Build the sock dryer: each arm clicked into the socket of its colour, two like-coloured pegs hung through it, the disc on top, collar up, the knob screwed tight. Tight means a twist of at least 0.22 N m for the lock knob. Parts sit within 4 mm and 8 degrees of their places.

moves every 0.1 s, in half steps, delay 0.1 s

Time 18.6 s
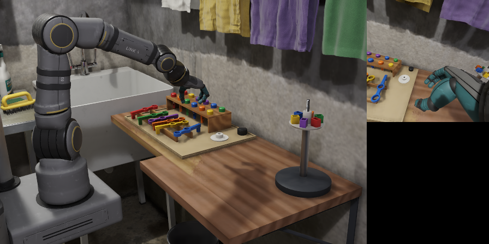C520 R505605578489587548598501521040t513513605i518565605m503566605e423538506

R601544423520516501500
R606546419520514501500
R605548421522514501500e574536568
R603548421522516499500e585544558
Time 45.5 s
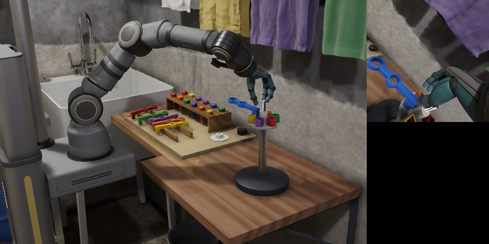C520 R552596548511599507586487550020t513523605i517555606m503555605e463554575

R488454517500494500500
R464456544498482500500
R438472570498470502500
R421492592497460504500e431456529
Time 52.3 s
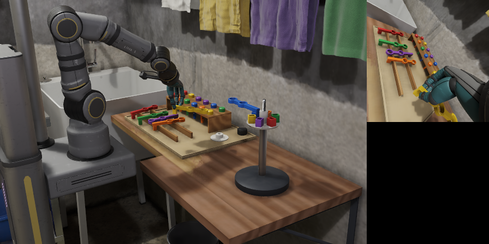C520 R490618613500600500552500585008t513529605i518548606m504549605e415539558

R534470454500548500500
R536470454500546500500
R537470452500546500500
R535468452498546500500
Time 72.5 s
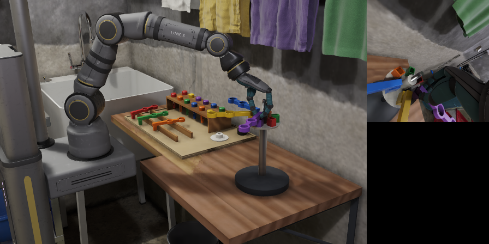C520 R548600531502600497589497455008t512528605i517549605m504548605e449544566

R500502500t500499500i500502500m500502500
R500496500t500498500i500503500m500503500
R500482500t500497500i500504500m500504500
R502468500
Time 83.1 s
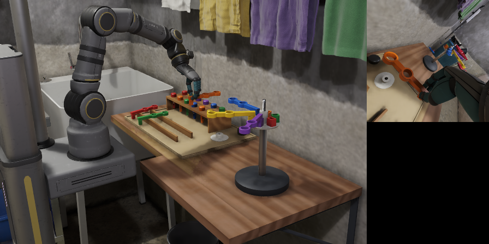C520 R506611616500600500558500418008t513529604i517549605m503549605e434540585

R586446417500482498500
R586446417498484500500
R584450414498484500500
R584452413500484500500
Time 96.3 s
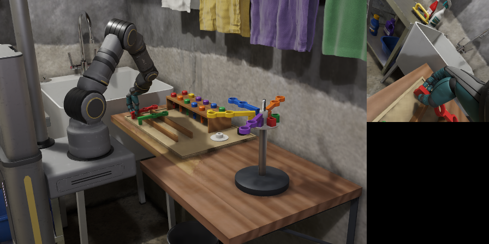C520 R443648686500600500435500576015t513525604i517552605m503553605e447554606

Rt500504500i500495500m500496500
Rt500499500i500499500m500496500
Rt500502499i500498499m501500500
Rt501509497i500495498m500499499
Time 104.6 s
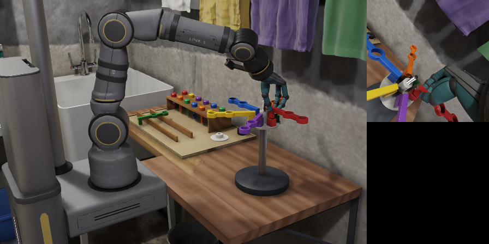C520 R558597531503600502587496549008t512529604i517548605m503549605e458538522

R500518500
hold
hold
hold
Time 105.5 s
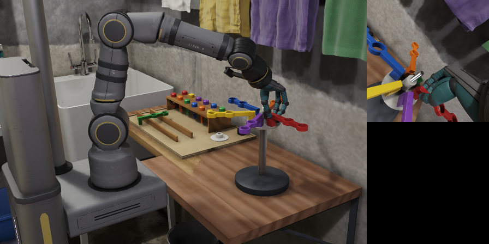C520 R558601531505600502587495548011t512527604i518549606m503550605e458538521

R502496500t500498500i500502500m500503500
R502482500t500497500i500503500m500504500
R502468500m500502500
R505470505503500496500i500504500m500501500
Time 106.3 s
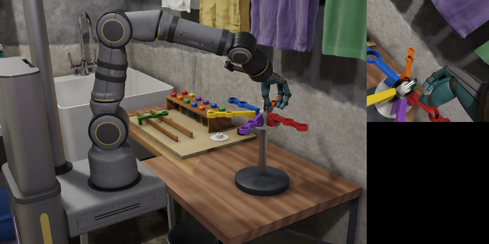C520 R559596533509599505587490548019t512524604i518555605m503555605e457538521

R505516505503500496500
R504522501
R502524500
R502530500
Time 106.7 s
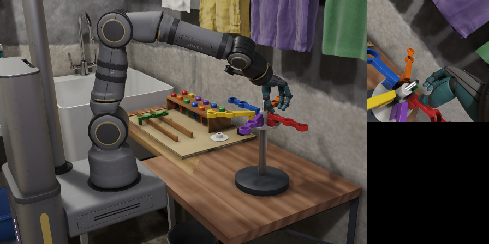C520 R560598533512599507587486548019t512524604i518555605m503555605e458538522

R502536500t500499501
R504536503t500497501
Rt500496502
Rt500494502
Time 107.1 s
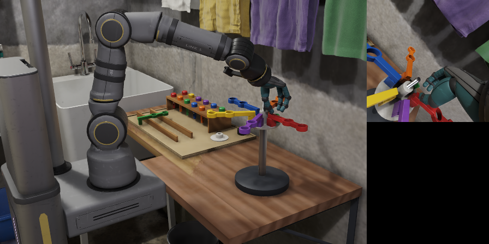C520 R559599533512599506587487548016t513527603i518555605m503555605e458538522

R507530505
R507518505t500493503
R507506505t499492503
R505494505
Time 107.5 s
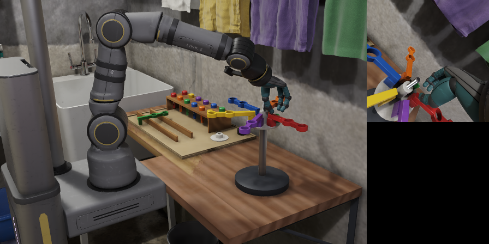C520 R560598533511599506587487548017t513526604i518555605m503555605e458538522

R504484503t499493502
R502484500
Rt500499500
Rt501503499
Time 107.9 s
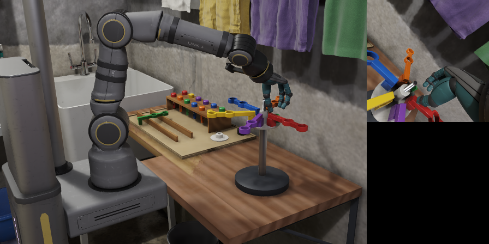C520 R560596534511599507587487548024t512519606i518555605m503555605e457538522

Rt501504499
hold
R500494500
R500470500
R497446504
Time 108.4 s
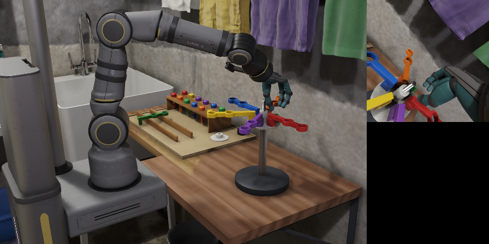C520 R560595534511599507587487548020t513523605i518555605m503555605e457538522

R483436520500494500500
R466446542498486500500
R444476569498476502500
R429506589498470502500
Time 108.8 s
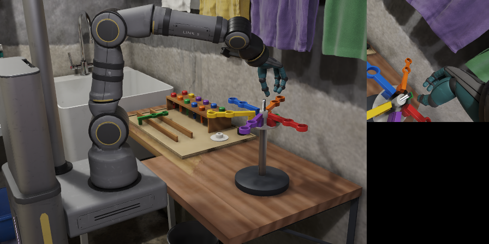C520 R556585538511599507584487552020t513523605i518555605m503555605e454538521

R422524600499466504500
R419530604499464504500
R419534604497464504500
R419536604498466502500
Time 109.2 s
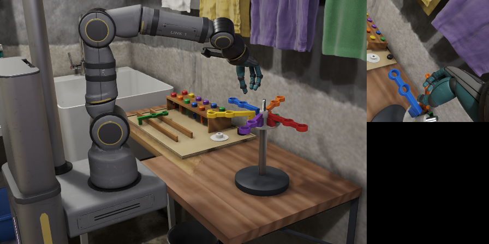C520 R542589556508599508572489569020t513523605i518555605m503555605e446537521

R418536602498466502500
R418538602499466504500
R420538602499466504500
R420540602497466504500
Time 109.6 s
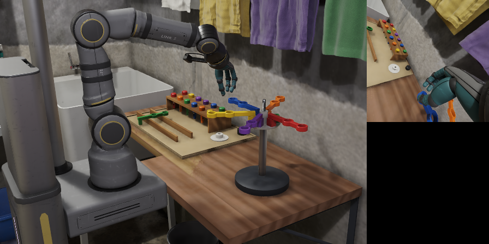C520 R527596574506600508556491582020t513523605i518555605m503555605e441538521

R420540602498464502500
R420540602498464502500
R422540602498466502500
R420542602498466502500
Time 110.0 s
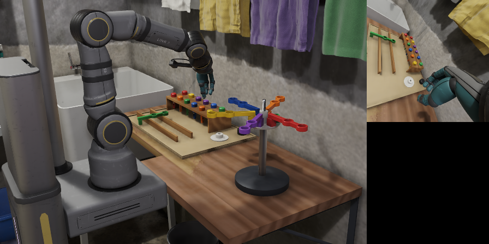C520 R513603592503600507537493592020t513523605i518555605m503555605e442537521

R420542602498466502500
R420542600500466502500
R422542600500466502500
R420542600498466500500
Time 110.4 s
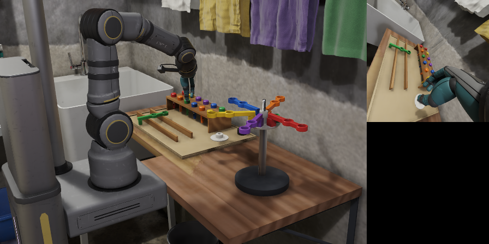C520 R498611610501600505518495598020t513523605i518555605m503555605e447537525

R420542602498466500500
R420542602498466500500
R420544602500466502500
R422544600500466500500
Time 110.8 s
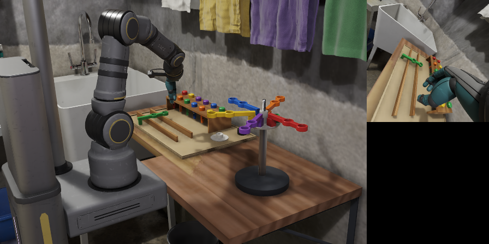C520 R484618628500600503496497600020t513523605i518555605m503555605e456539535

R420542600498466500500
R420542600498466500500
R420542602498468500500
R422544600498468500500
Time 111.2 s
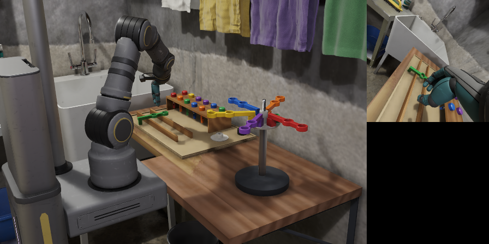C520 R469626646500600501475498597020t513523605i518555605m503555605e464546549

R422544598498468500500
R427548593500468500500
R446556569500476500500
R468562542502486500500
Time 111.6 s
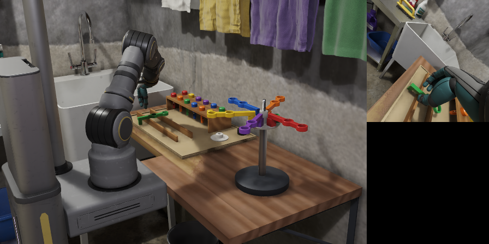C520 R455635664500600500457500590020t513523605i518555605m503555605e465558566

R487544518502494500500
R497522506
hold
hold
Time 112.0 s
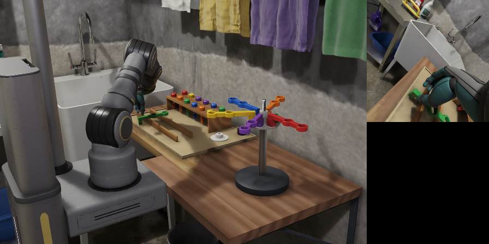C520 R452642668500600500453500588020t513523605i518555605m503555605e465566573

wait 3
R502498498
R502496498
hold
hold
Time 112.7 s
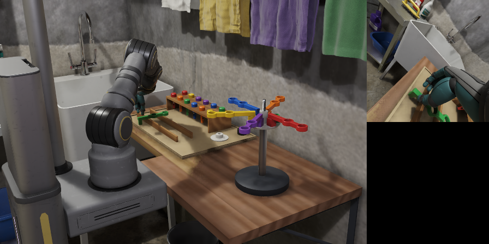C520 R452642668500600500453500588020t513523605i518555605m503555605e465566573

hold
R500510498
R501522496500500498500
R499532496
R499532496
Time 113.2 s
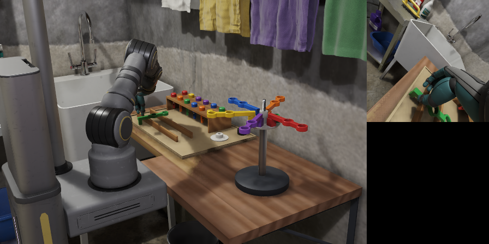C520 R452643668500600500453500588020t513523605i518555605m503555605e465566573

hold
R500508498
hold
hold
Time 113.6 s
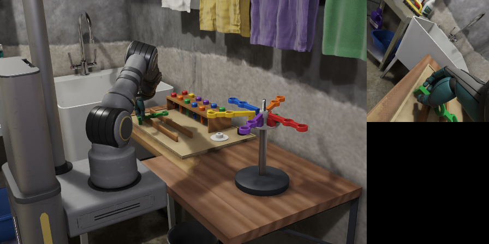C520 R452648667500600500453500588020t513523605i518555605m503555605e466568574

hold
Rt500506500i500494500m501496501
hold
Rt500506500i500494500m500495500
Rt500506500i500494500m500494500
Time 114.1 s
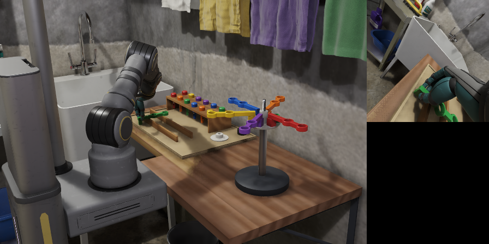C520 R452648667500600500453500588011t513527605i518551606m504552606e466568574

Rt500501499i500499499m500494499
R502500498t500506498i500496499m500499499
Rt501512496i500494497m500499498
Rt501517495i499491497m500497498
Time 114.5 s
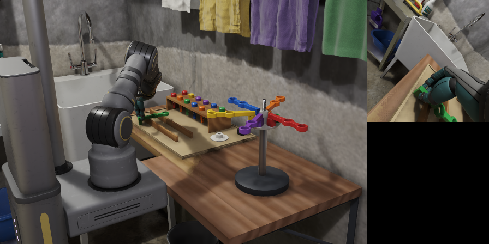C520 R452648667500600500453500588009t513528605i518549606m503549606e466568574

R500484498t501516495
R500456500i499490497m500495498
R510430489t501514495
R527416467500502500500i500489496
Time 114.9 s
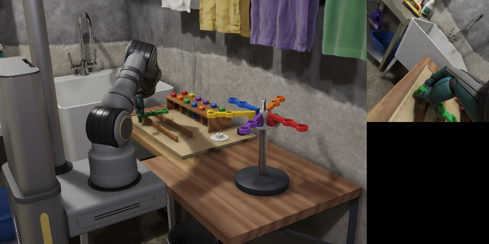C520 R452644667500600500453500588008t513530605i517549606m503550606e465567573

R548414444500506500500
R564420426498508500500
R574428415498508500500
R577432409498510500500
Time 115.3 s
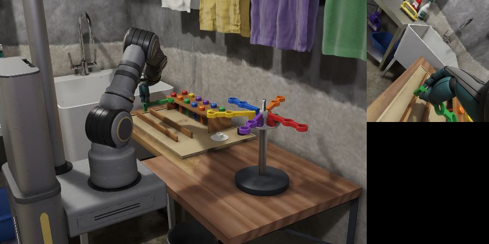C520 R460629658501600500456500590008t512529605i518549606m503550606e467556564

R579434408500510500500
R577434407500510502500
R579434408500510502500
R579434408498510502500
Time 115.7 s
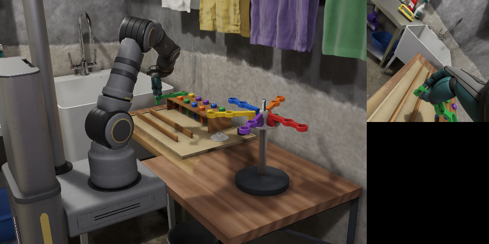C520 R474617642500600501462500592008t512529605i518549606m503550606e467546549

R579434408498510500500
R579438406498510500500
R582440404500510500500
R584444404500510500500
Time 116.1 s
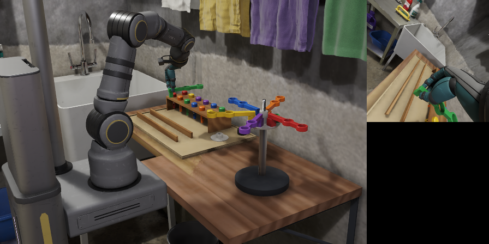C520 R488606625501600500468500595008t512529605i518549606m503550606e462541537

R584448402500510500500
R586452403498510500500t503515495
R586456401498510502500
R586462401498510500500
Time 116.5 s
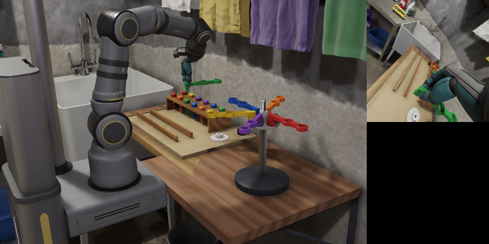C520 R502597608501600500474500597008t513529605i518549606m503550606e457539530

R586466399500510500500
R586470399500510500500
R588476399500512500500
R588482399498512500500
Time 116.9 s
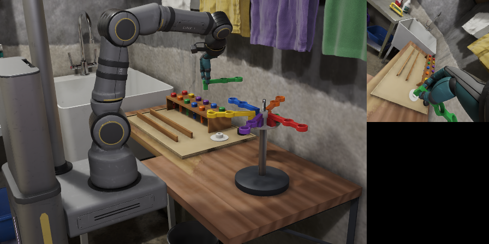C520 R517591591500600501480500598008t513529605i518549606m503550605e457538527

R589488397498512500500
R589492397500510500500
R589496397500510500500
R589498397500512500500
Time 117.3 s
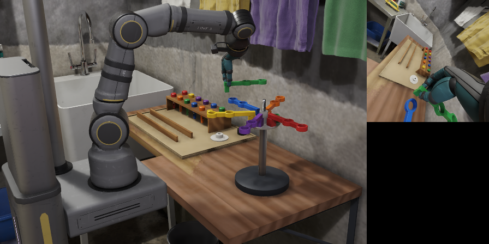C520 R533589572500600500487500599007t513529605i518549606m503550605e463540526

R589500395498512500500
R589500395498512500500
R589500397500512500500
R588502399500512500500
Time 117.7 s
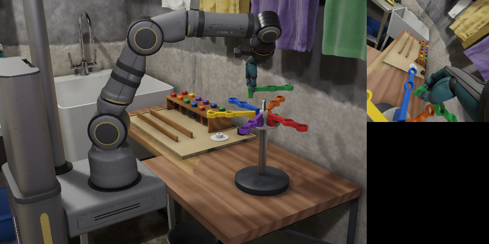C520 R549589554500600500494500600007t513529605i518549606m503550605e474543523

R577514411500510500500
R555534437
R531540464500504500500
R512528485
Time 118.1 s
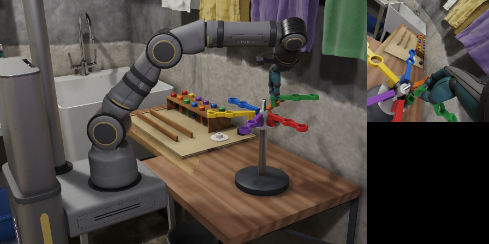C520 R561592540500600500499500600007t513529605i518549606m503550605e486551519

hold
R502502500
hold
hold
R500506502501502496500
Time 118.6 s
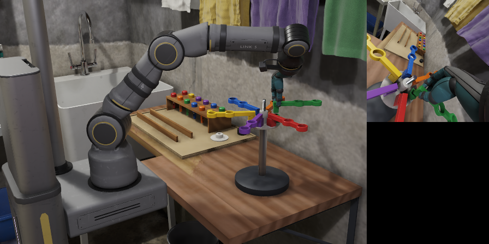C520 R562595539500600500500500600007t513529605i518549606m503550605e488552518

R499514504503504494500
R499522504
R500524502502502498500
R500518500
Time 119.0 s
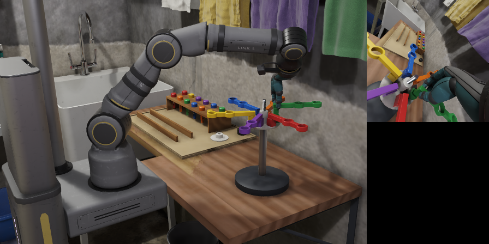C520 R562597539502600501502499600007t513529605i518549606m503550605e486551518

hold
hold
hold
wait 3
R500500502
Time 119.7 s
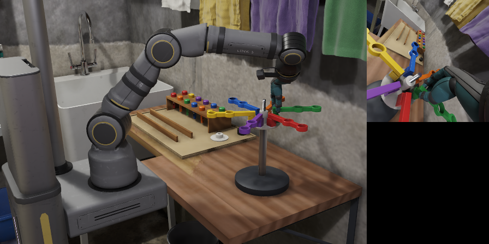C520 R562599539502600502502498600007t513529605i518549606m503550605e486551518

hold
hold
hold
R502508502t501508498i499495498m500497499
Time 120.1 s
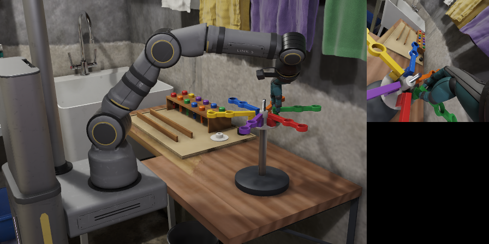C520 R562599539502600502502498600007t513529605i518549606m503550605e486551518

R502514502t500501500i500500501m500500501
R502514500t500499500i500501500m500501500
R500508500t500499500i500502500m500502500
R500502500t500499499i500503499m500503499
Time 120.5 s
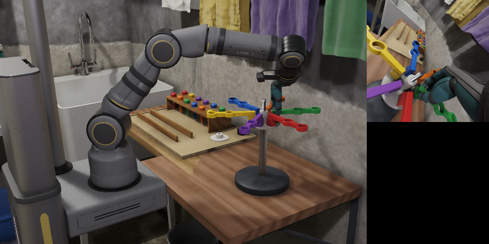C520 R562601539502600502502498600011t513527605i518549606m503550606e486551518

R500496500t500498500i500503500m500503500
R500482500t500495499i500505500m500504500
R500468502502500500500t500497500
R499470508508500501500
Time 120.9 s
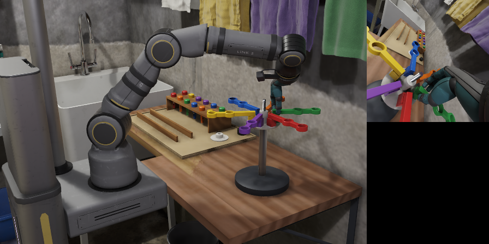C520 R562600539502600502502498600018t513524605i518554606m503554606e486551518

R498478514514500502500
R496492516516500502500t500501500
R496500516516500502500
R496510512
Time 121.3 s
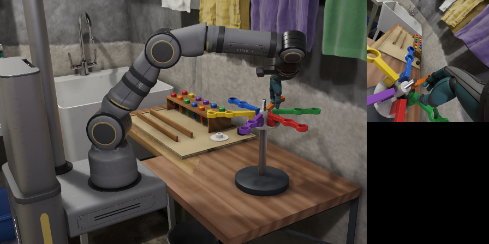C520 R562596542501600509502491600020t513523605i518556606m503556606e486551518

R499516506
R500522502
R500524500
R500532500t500499500
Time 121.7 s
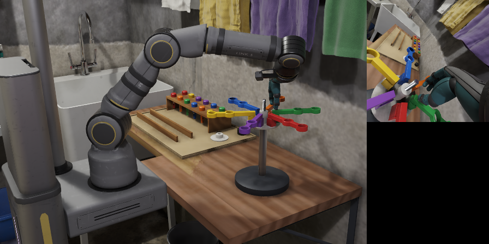C520 R561598543501599512502487599019t512525605i518556606m503556606e486551517

R502538502
R503538504502500502500
Rt502496501
Rt502495502
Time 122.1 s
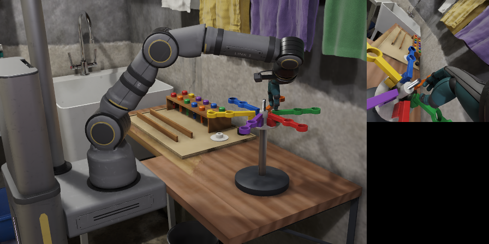C520 R561599542502599512502488599016t511527603i518556606m503556606e485550517

R505532507t502494503
R503520506t502493503
R503508506
R503496506t503492503
R501486504
